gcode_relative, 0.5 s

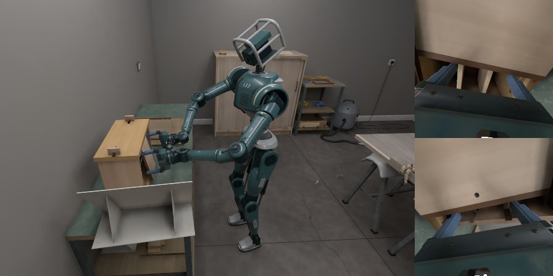R 683 -13 143, 98 -13 -17, 17 -2 98, 110. L 705 180 140, 98 -12 -17, -17 2 -98, 110. Base. Camera 613 1202 840, -20 -85 -49, -97 23 0

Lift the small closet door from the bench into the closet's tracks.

T1 G91 G1 X-1.4 Y-0.7 Z9.1 A0.0 B0.1 C-0.3 S109.9
T2 G91 G1 X0.7 Y-1.0 Z9.8 A0.1 B0.1 C-0.6 S110.0
